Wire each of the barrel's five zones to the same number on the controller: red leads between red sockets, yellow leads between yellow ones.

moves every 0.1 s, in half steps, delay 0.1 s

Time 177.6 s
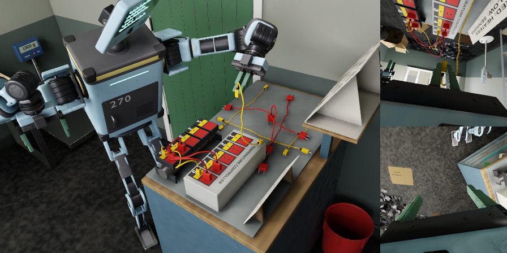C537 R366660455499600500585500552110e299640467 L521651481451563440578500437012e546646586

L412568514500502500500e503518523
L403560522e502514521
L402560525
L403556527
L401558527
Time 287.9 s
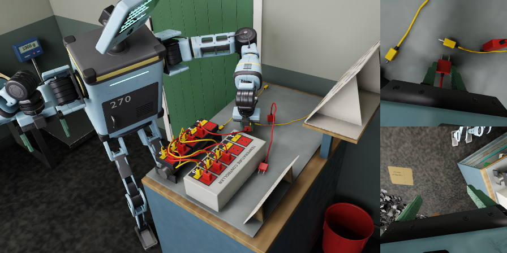C537 R366660455500600500585500552110e299640467 L540727535508595530597500474031e546647589

hold
hold
L500476500498500501500
L499452498494502502500
L495434489486506504500
L492424482478510505500
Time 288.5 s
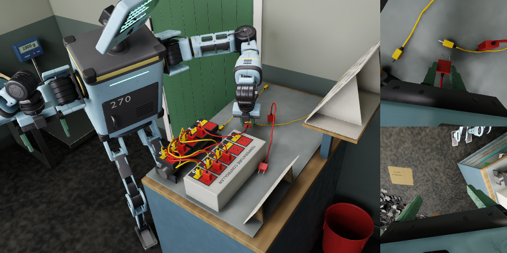C537 R366660455500600500585500552110e299640467 L540718534507597525596500472031e546645594

L489412474470512511500
L488404468462516514500e494480557
L484408459460518517500
L479418446458518518500
L476438430459516520500
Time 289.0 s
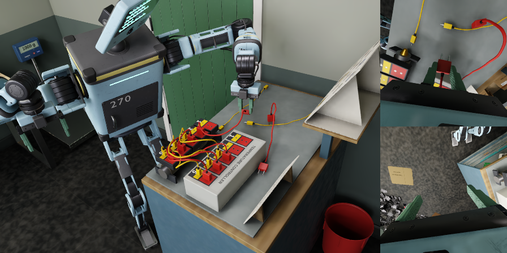C537 R366660455500600500585500552110e299640467 L536694523495599489591500458031e545641606

L472456419459516522500
L468474409460518524500
L464486402460518524500
L462496401462516523500e505506461
L463502403466514523500
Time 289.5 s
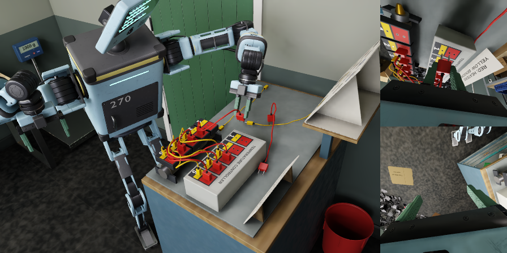C537 R366660455499600500585500552110e299640467 L527686498470585457582500443031e546642599

L470508415472512521500
L475514432477510517500
L484528457483508512500
L490540476492504506500
L495540489497502503500
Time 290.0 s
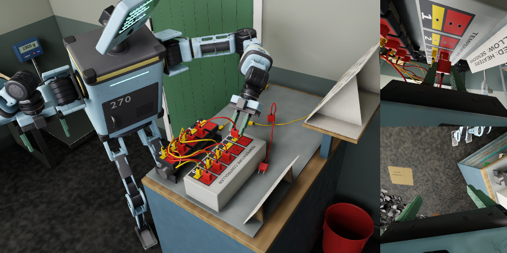C537 R366660455500600500585500552110e299640467 L521692482456571446577500437031e546649589

L498534496
L500520500
L501508502
hold
hold
hold
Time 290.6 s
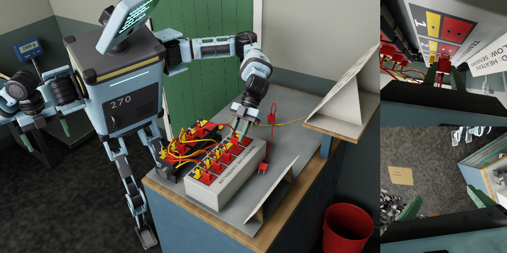C537 R366660455500600500585500552110e299640467 L521697482455571446577500436031e546651588

L500512500498500501500
L500522500498502501500e499504498
L502526499498502501500
L500520500
L499514503
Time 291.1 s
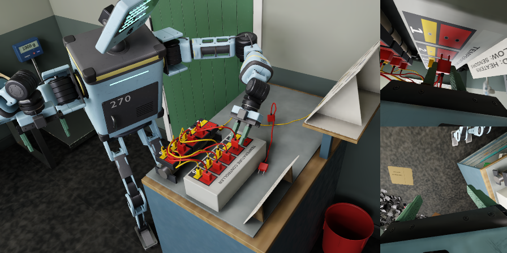C537 R366660455500600501585500552110e299640467 L521701482454570445576500436031e546652588

L500504500
hold
hold
L500514500
L498526501
L497528499502500499500
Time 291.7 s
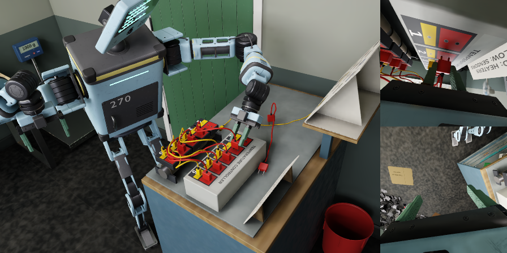C537 R366660455500600500585500552110e299640467 L521702482454570445577499436031e546653588

L496526495504500498500
L495532493
L493532494504502498500
L493532494
hold
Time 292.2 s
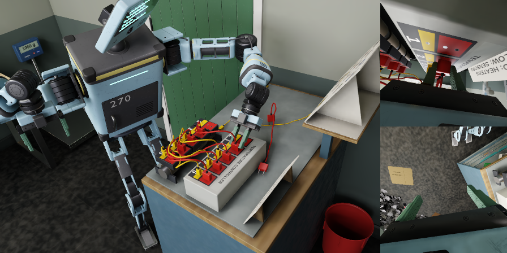C537 R366660455500600500585500553110e299640467 L521705482454570445577500436031e546654587

hold
L497516497
L500502500502502499500
L501498502500502500500
hold
hold
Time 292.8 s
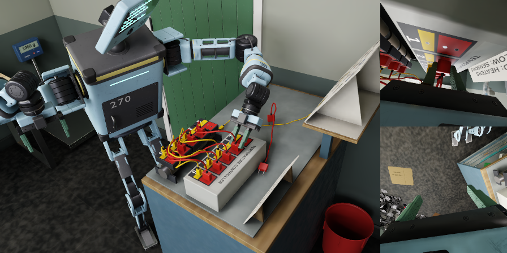C537 R366660454499600501585500552110e299640467 L521705482454570445576500436031e546654588

hold
hold
L500498500499500498511
hold
hold
hold
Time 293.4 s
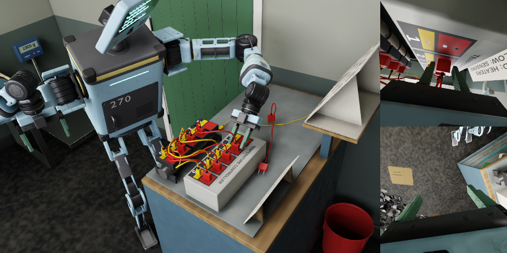C537 R366659455500600500585500552110e299640467 L521704482455570445577499436042e546654588

L502498504
L510484513
L519468524e501482523
L526452530504500498500
L527440532508500494500
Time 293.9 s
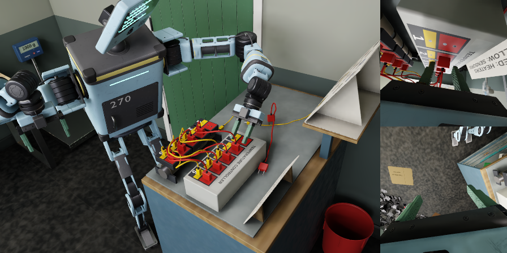C537 R366660455500600500585500552110e299640467 L525698486455571446577499436042e546651593

L524428531514500487500
L525422533519500483488
L525436544523500482500
L530460559524500481500
L535488583524500481500e496478537
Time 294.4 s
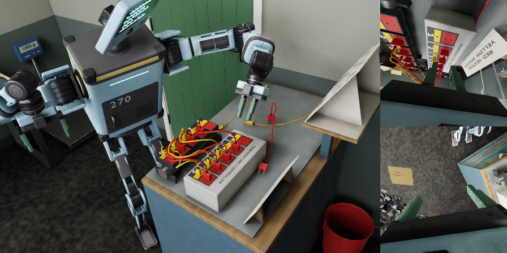C537 R366660455500600500585500552110e299640467 L531681496465584458577499436030e546643596

L539510601526500480500
L538522610527498477500
L539528612527498477500
L540530613527500477500
L539530612528500479500
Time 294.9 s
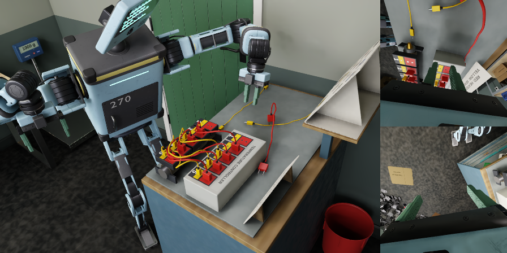C537 R366660455500600500585500552110e299640467 L543686528486597482577499436030e543644613

L539530612528500479500
L540532613527500477500
L540532613527500477500
L540530613528500479500
L539530612526500480500
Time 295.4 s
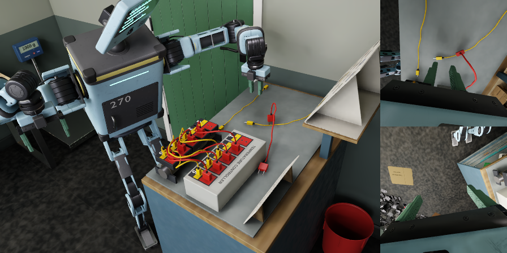C537 R366660455500600500585500552110e299640467 L554694559507599508577499437030e538651630

L539530612526500480500
L540530613527500477500e464530557
L539528612527500477500e460532554
L539528612528500479500
L538528610527500477500e456498554
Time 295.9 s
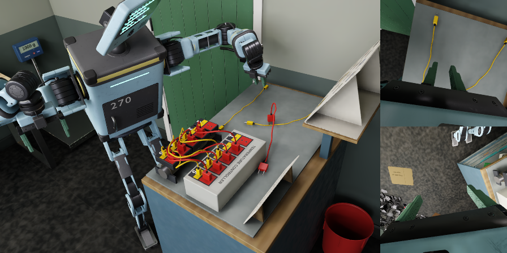C537 R366660455500600500585500552110e299641467 L564701587524592529578500437030e530657643

L539530612527500477500e453484553
L538530610526500480500
L535532602524500481500
L532530589521500482500
L523536564516500487500
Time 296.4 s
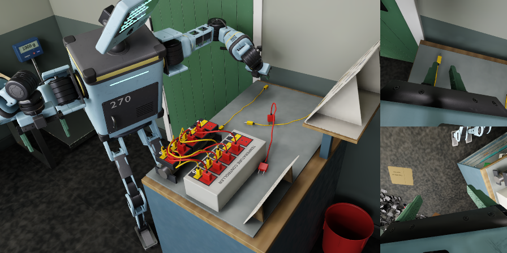C537 R366660455500600500585500552110e299640467 L574709617541576550578500437030e518655656

L514540538509500492500e492500508
L507538517
L502534504
L499522498
L499506498
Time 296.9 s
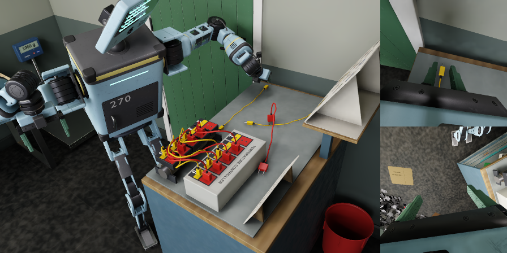C537 R366660455500600500585500552110e299640467 L577719624544571555578500437030e516655657

hold
hold
hold
L502514499
L502530499500502500500
L502536499
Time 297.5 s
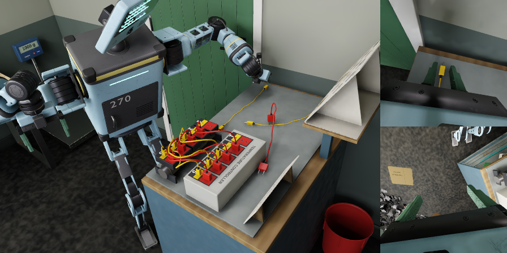C537 R366660455500600500585500552110e299639467 L577720624544571555578500437030e517654657

L501534502
L501528502e508506492
L500520500e506508493
L499510498
hold
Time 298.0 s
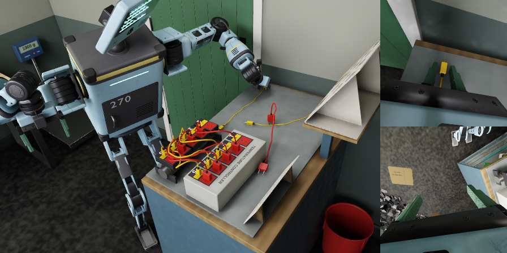C537 R366660455500600500585500552110e299640467 L577729624545571554577500436030e519655654

hold
L501500502500500500470
hold
hold
hold
hold
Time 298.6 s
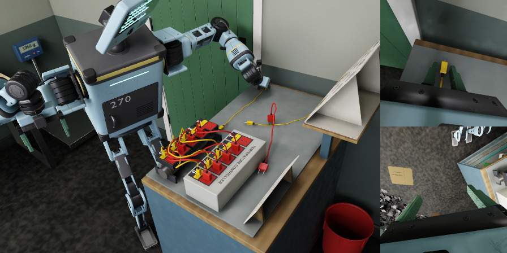C537 R366660455500600500585500552110e299640467 L577729624545571554577500436030e519655654

hold
hold
hold
hold
hold
L500492500
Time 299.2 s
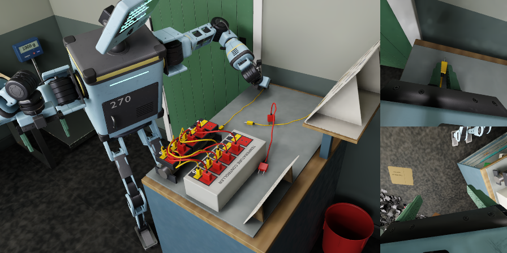C537 R366660455500600500585500552110e299640467 L577729624545571554577500436014e519655654

L499482498
L493466494497500503500
L487452486493500505500
L477438471487500510500e480506515
L467430458481500517500e480514515
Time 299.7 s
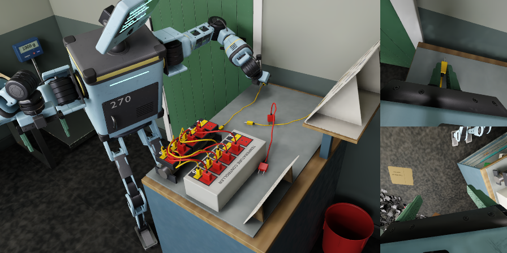C537 R366660455499600500585500552110e299640467 L574718621542576550577500436014e515655658

L454430444473500523500
L441430429466500528500e498494501
L433428420463500531500e506470498
L427428412460500534500e510458493
L424430409457498538500e513472490
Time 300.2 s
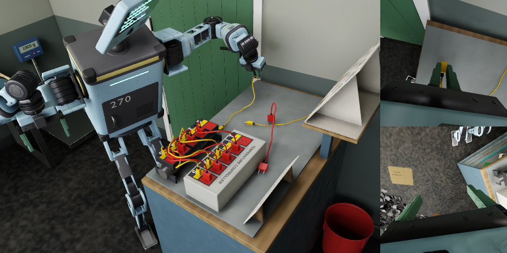C537 R366660455500600500585500552110e299640467 L560700604523594526577499436014e514654659

L424430409456498539500e516494487
L426430408457500536500e521506482
L426430408457500536500e524512479
L425428406456500539500e524508479
L426428408457500538500e524508479
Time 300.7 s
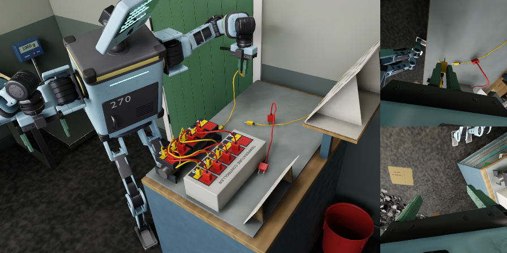C537 R366660455499600500585500552110e299640467 L537678576486597482577500436014e520652654

L426428410457500536500e521504478
L430428413459498535500e520506481
L439426424463498531500
L451426436470500526500
L464430452478500520500
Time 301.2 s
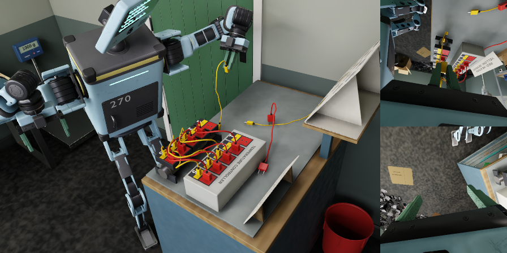C537 R366660455500600500585500552110e299639467 L520660557462579453577499436014e525653649

L475428467484500513500
L486428482492500508500
L494428492497498503500
L498428496
L500428500
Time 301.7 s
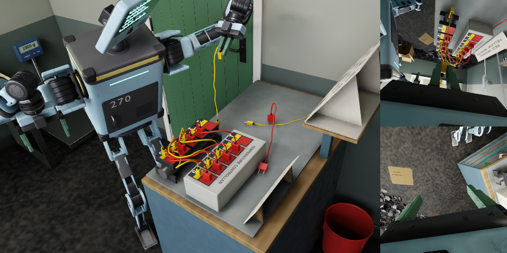C537 R366660455500600500585500552110e299640467 L516638550455571445577500437014e533649639

L500428500
L499430498
L499432498
L502438499
L506452499
